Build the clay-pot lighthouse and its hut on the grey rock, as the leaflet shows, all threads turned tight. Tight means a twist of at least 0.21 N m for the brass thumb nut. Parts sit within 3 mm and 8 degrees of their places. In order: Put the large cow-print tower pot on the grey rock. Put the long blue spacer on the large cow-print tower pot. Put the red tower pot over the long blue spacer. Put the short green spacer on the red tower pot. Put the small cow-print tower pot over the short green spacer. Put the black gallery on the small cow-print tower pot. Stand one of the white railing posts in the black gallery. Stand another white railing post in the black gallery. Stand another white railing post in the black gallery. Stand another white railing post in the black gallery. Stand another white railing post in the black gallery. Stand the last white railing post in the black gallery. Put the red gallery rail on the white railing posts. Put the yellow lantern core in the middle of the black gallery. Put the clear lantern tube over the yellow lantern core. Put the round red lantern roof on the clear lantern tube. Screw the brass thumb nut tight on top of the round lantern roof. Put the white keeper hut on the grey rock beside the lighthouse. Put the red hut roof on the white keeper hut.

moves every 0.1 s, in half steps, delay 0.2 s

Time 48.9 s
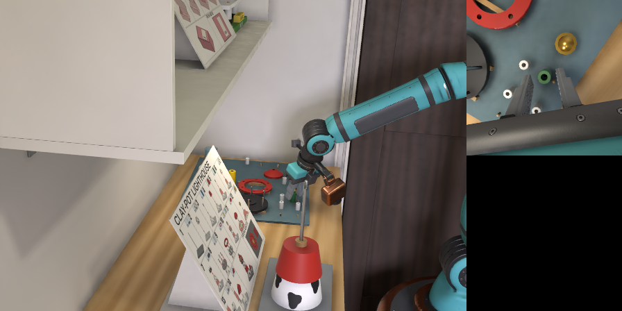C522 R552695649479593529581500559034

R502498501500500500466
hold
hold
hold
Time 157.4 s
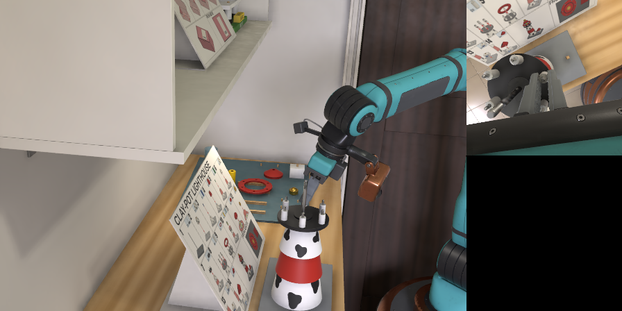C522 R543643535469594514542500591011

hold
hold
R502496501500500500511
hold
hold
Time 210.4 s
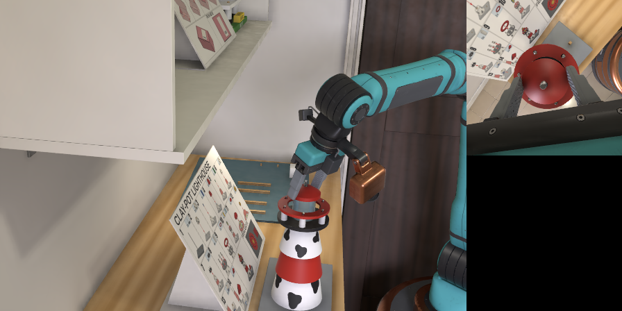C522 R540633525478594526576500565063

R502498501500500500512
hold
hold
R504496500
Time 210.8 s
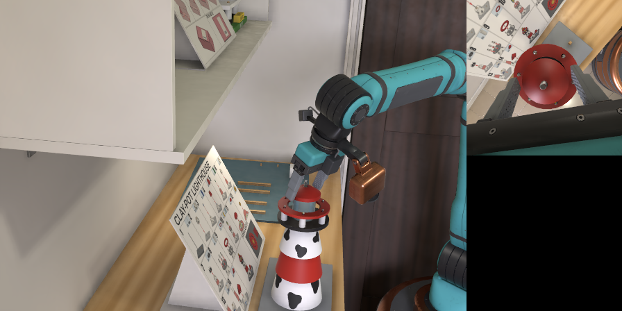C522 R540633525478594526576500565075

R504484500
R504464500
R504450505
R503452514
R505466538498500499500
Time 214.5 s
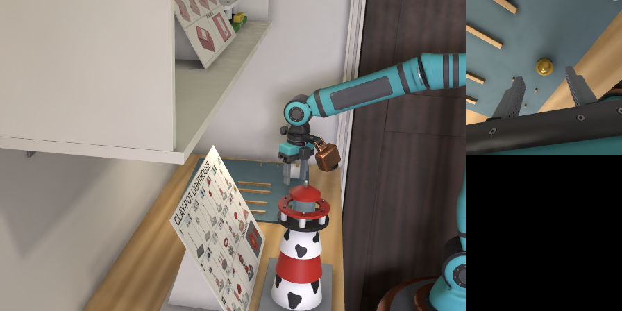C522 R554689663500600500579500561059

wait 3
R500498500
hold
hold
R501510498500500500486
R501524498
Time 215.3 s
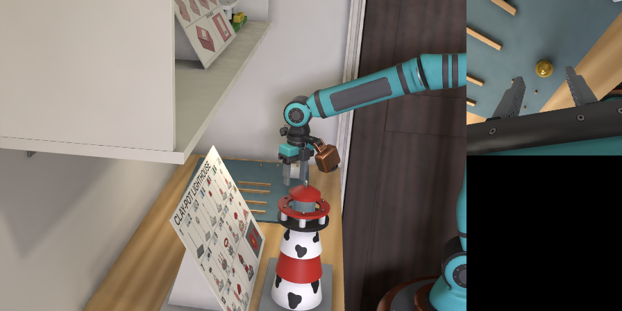C522 R554689663500600500579500561059

R501538498
R503544499
R503540499
R502532501
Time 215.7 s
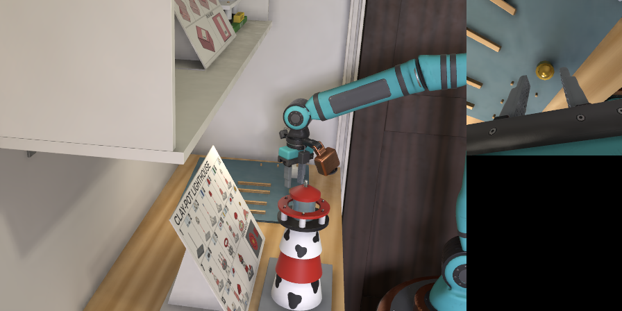C522 R553692663500600500579500561045

hold
hold
R503502499
hold
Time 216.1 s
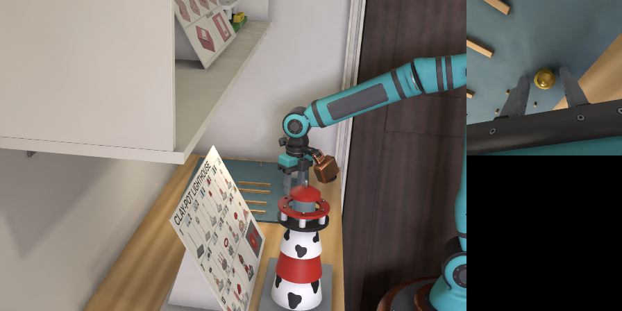C522 R553698663500600500579500561045

R503498499500500500460
R501498498500500500460
R501498498500500500460
hold
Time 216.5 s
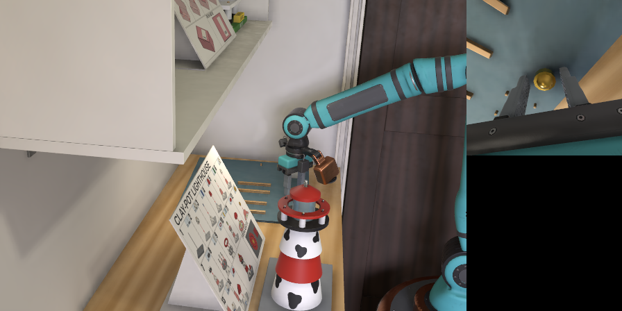C522 R554699663500600500579500561041

R502488501
R503470499
R502450489
R500440469
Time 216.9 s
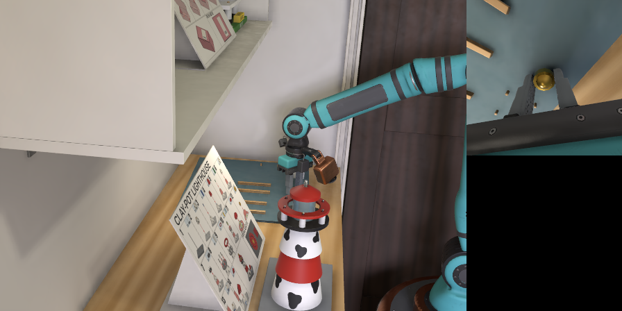C522 R553698663500600500579500561028

R496432441
R493424414
R494416394499496502500
R494414382499490502500
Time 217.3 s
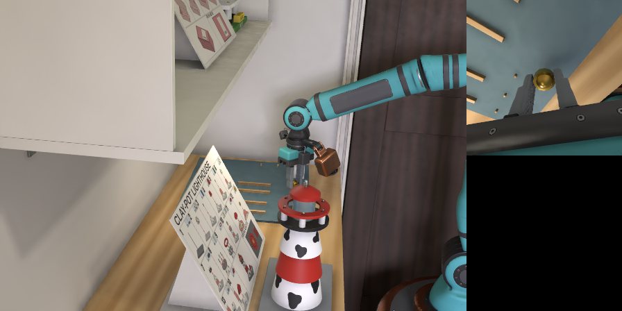C522 R553689657500600500579500561028

R492414377499484502500
R492416374500478500500
R492416374498474499500
R492416374498470499500
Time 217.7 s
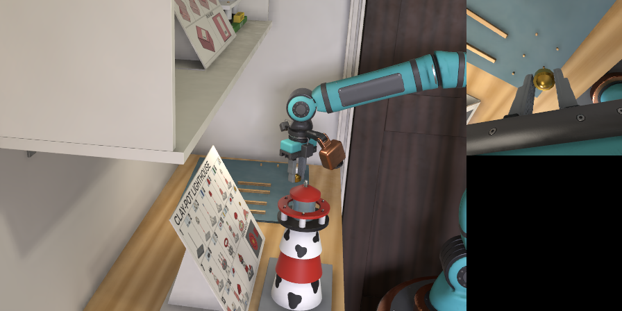C522 R552676639500600501576500565028

R491414375497468501500
R492416377499466502500
R492416377499466502500
R491416375500466500500
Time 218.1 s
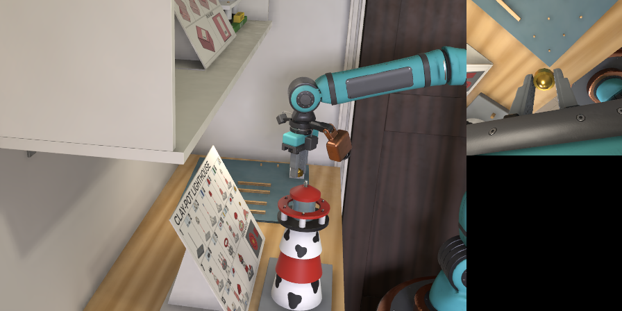C522 R550663619500600501565500576028

R491416375498464499500
R491416375498464499500
R491416375498464499500
R491418375497464501500
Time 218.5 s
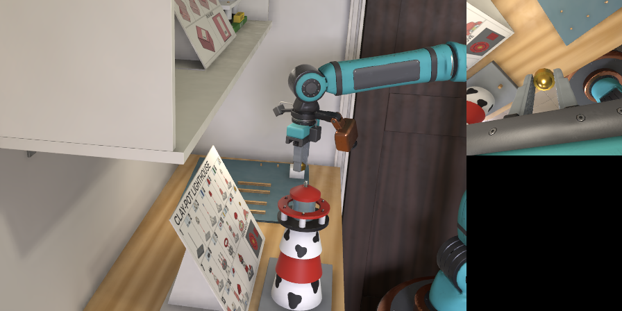C522 R548650599500600501549499587028

R490422373499464502500
R489428370499462502500
R489432367500464500500
R488438365498464499500
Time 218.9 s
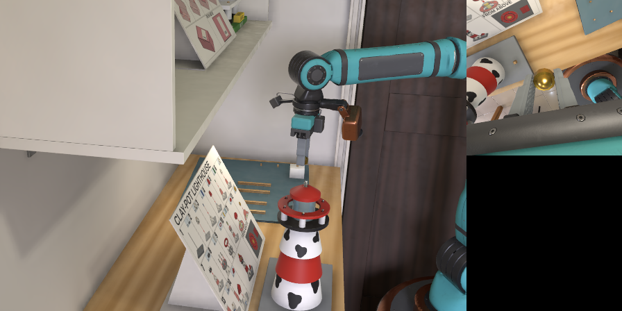C522 R546637579500600500531500595028

R487444362498466499500
R488448360498466499500
R489454358499468502500
R489458358499468502500
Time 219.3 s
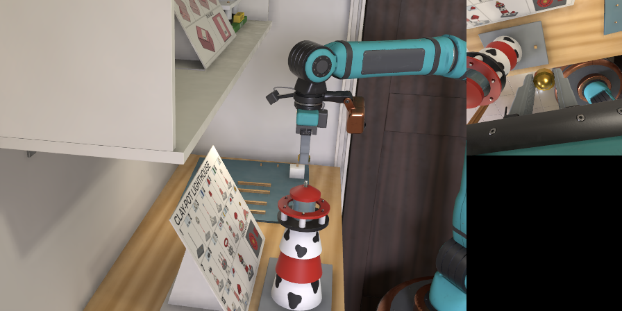C522 R544628558500600500512500599028

R491466364499470502500
R492474374498474499500
R494488398498480499500
R497502431
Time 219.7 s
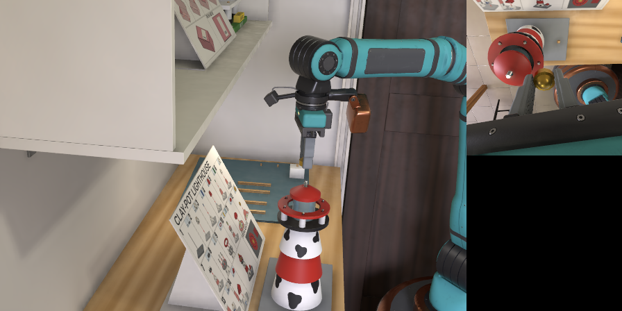C522 R542622535500600501494499600028

R499510462500492500500
hold
R501502494
hold
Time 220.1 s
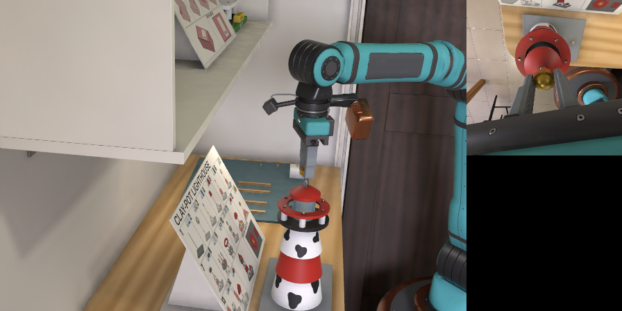C522 R541622524500600500487500599028

R503498499
hold
hold
hold
hold
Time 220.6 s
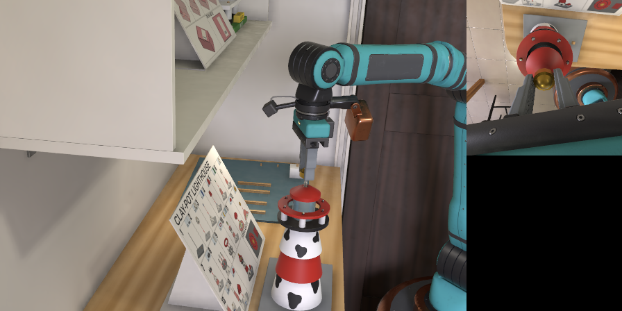C522 R541622524500600500486500599028

R503496502
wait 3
R503498502
R503502502499500502500
R503504502
R504506500
R503508499
R503510499
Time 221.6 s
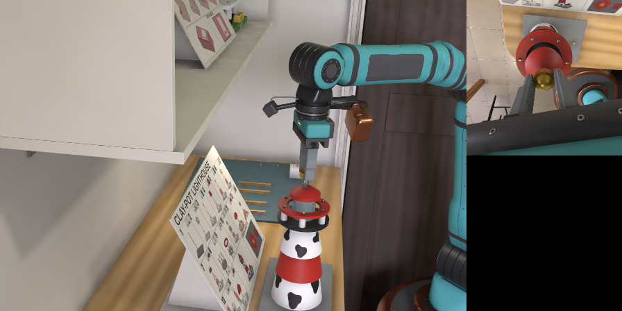C522 R541623524500600500486500599028

R502510501
R503510502
R503508502
R504506500
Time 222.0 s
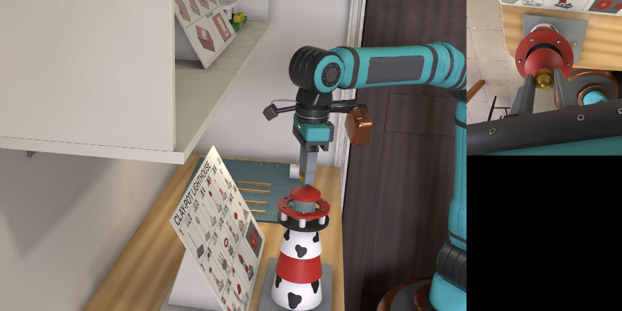C522 R541625524499600500486500599028

hold
R504496500
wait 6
R504496500500508500500
R504496500500544500500
R504496500498588499500
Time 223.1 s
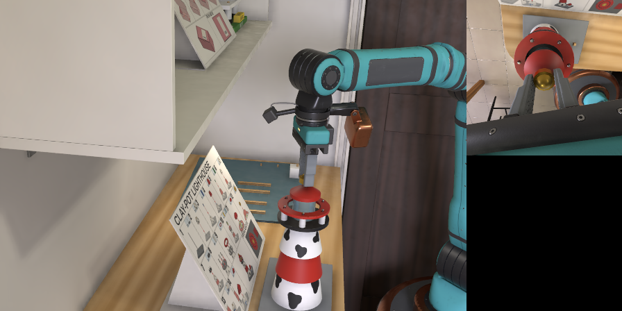C522 R541626524499600500486500599028

R504496500498622499500
R504496500498638499500
R504496500498642499500
R504496500498644499500
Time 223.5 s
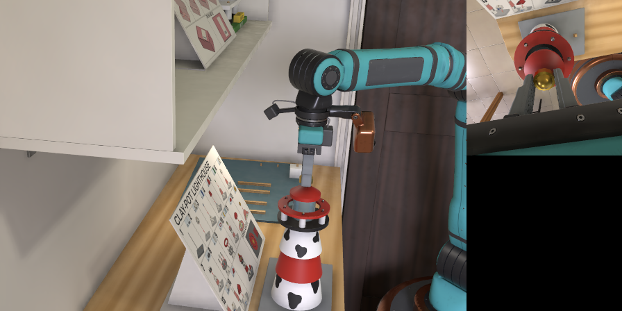C522 R541626524499600500523500597028

R504496500498646499500
R504496500498646499500
R504496500497646501500
R504496500499646502500
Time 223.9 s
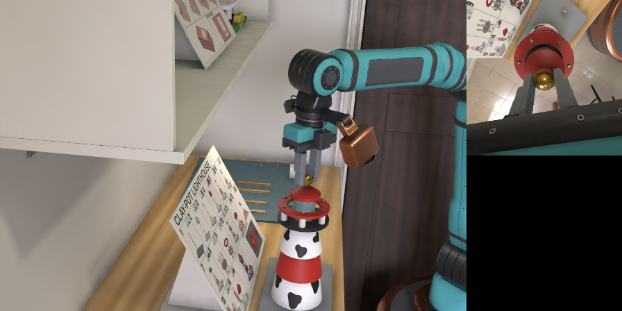C522 R541626524500600500585500553028

R504496500499646502500
R504496500499646502500
R504496500499646502500
R504496500499646502500
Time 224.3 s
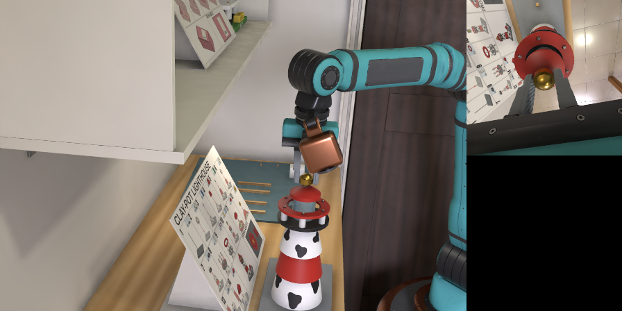C522 R541626524500600500597500476028

R504496500499646502500
R504496500500644500500
R504496500500644500500
R504496500500646500500
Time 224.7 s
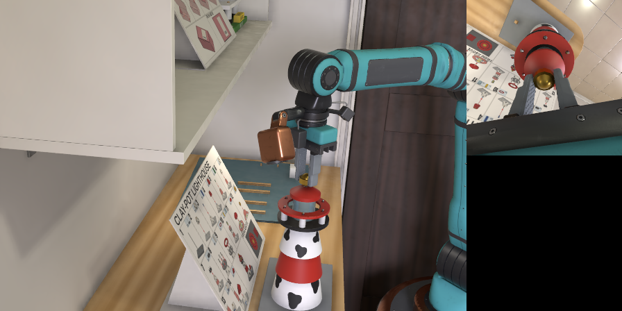C522 R541626524500600500550500414028

R504496500500646500500
R504496500500646500500
R504496500500646500500
R504496500500646500500
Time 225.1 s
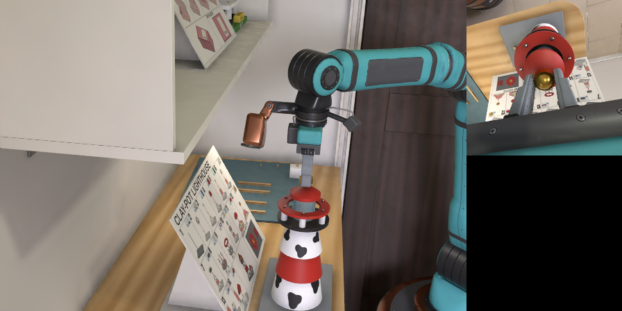C522 R541626524500600500473500404028

R504496500500646500500
R504496500500646500500
R504496500500646500500
R504496500500646500500
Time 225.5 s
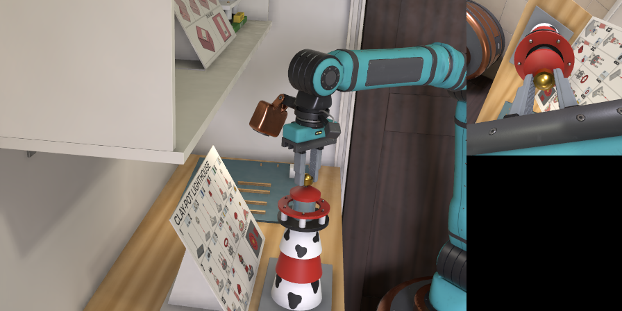C522 R541626524500600500412500452028

R504496500500646500500
R504496500500638500500
R504496500500600500500
R504496500500558500500
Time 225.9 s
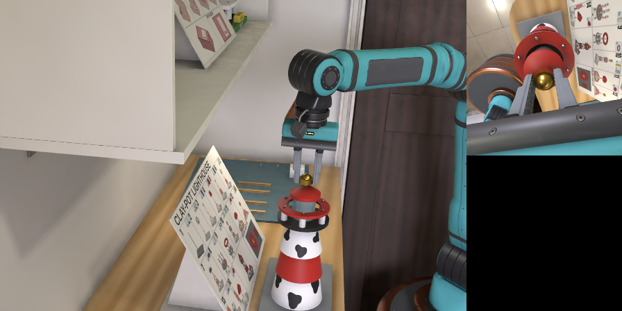C522 R541626524500600500404500529028

hold
hold
hold
hold
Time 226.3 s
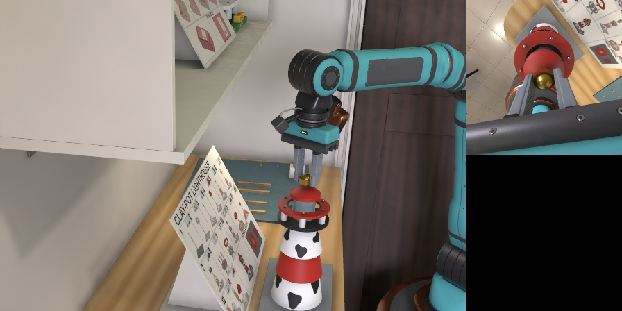C522 R541626524500600500426500567028

R504496500500500500510
hold
hold
R502498501
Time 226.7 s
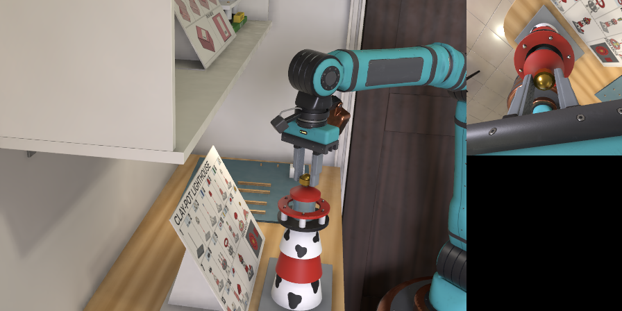C522 R541626524500600500426500568038

R502498501500494500500
R502498501500454500500
R502498501500410500500
R503498499500376500500
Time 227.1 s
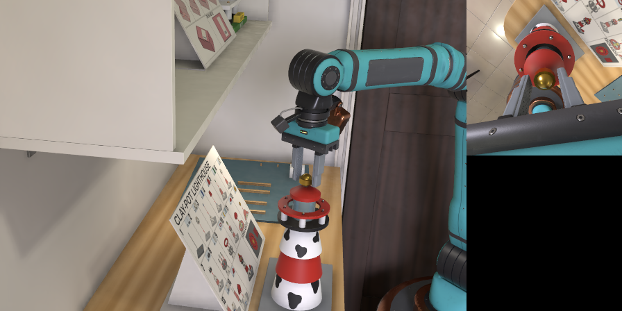C522 R541626524500600500425500566038

R504498500500360500500
R504496500500354500500
R503496502499352502500
R502496501499352502500
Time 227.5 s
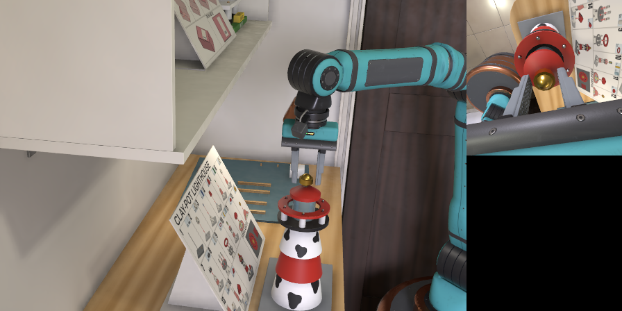C522 R541626524500600500400500507038

R502498501499352502500
R503498499499352502500
R504498500499352502500
R504496500500352500500
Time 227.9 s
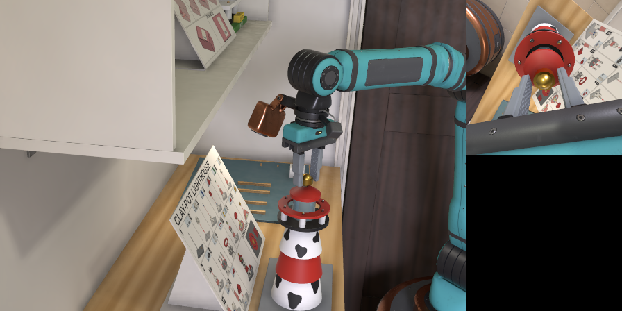C522 R541626524500600500427500432038

R503496502502350501500
R502496501500350500500
R502498501499352502500
R502498501499352502500
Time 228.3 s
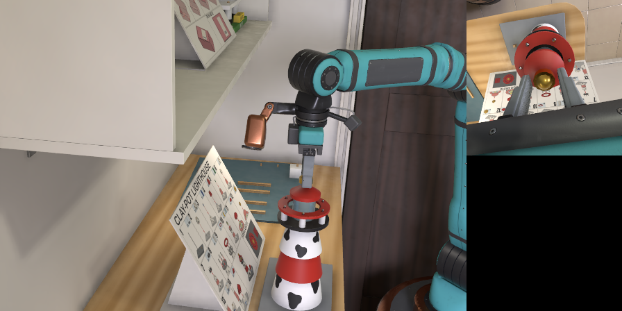C522 R541626524500600500501500400038

R504498500500352500500
R504496500500352500500
R503496499500352500500
R502496501500352500500
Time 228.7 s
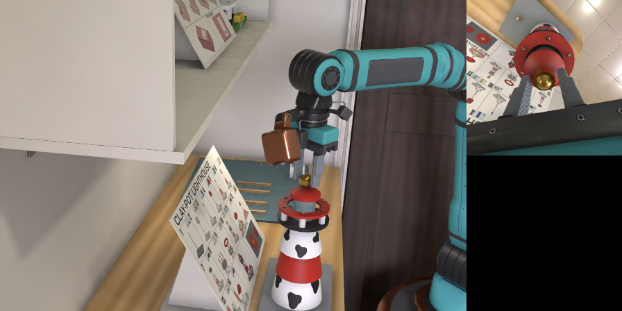C522 R541626524500600500574500432038

R502498501500352500500
R503498502500350500500
R504498500500350500500
R504496500500352500500
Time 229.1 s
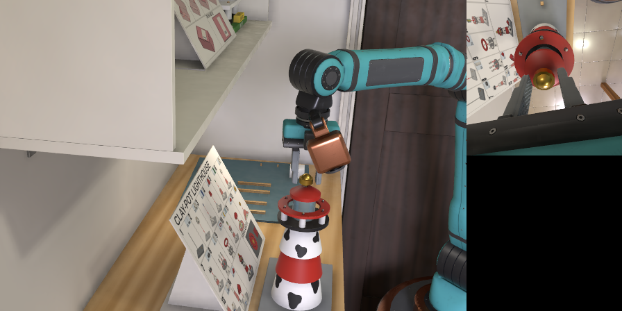C522 R541626524499600500600501508038

R503496499500352500500
R502498501501352498500
R502498501503352499500
R502498501502352501500
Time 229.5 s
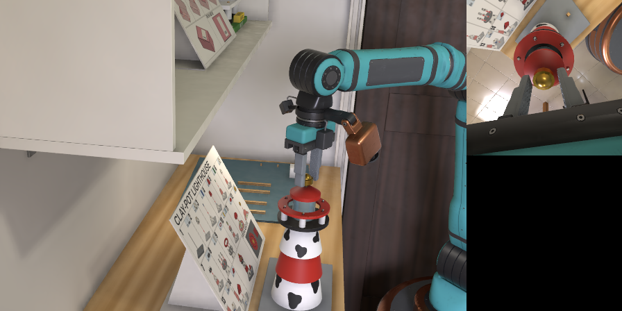C522 R541626524500600499562501579038

R503496499500358500500
R504496500500396500500
hold
hold
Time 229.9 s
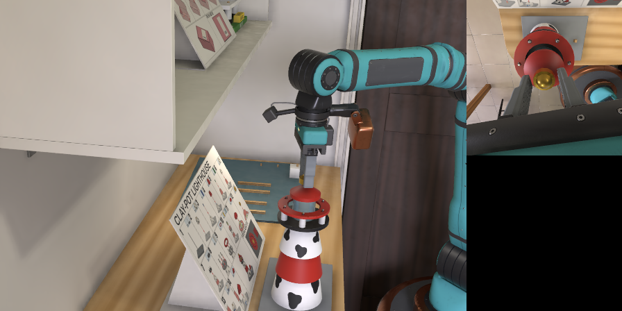C522 R541626524500600500487500599038

R502498501502494501462
R502498501
R502498501500500500500
hold
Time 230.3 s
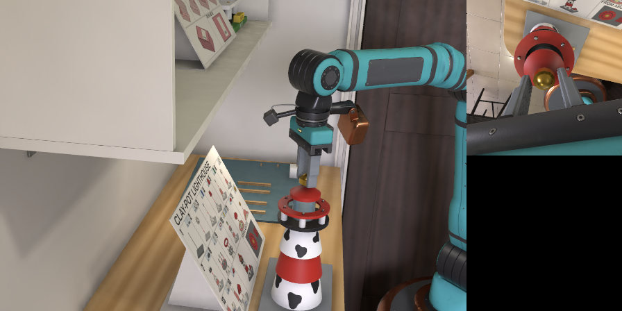C522 R541626524500600500470500595029

R503498499500508500500
R503498499500546500500
R503498499500590500500
R503498499500624500500
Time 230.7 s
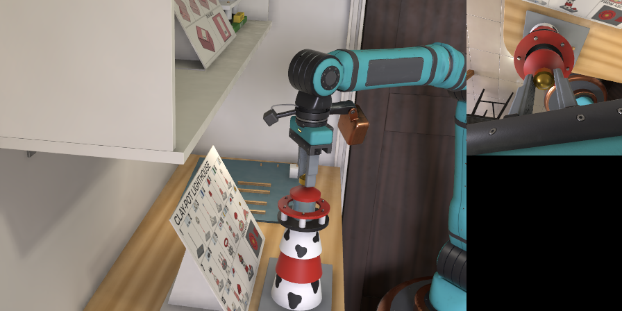C522 R541626524500600500473500596028

R503498499500640500500
R502498501500646500500
R503498502500648500500
R503498502500648500500
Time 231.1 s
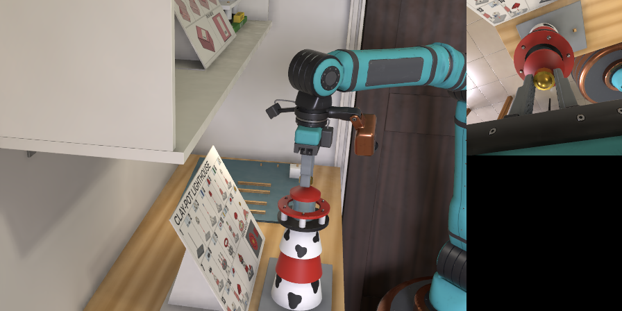C522 R541626524500600500537500593028

R503498502500648500500
R503498502500648500500
R503498502500648500500
R503498502500648500500
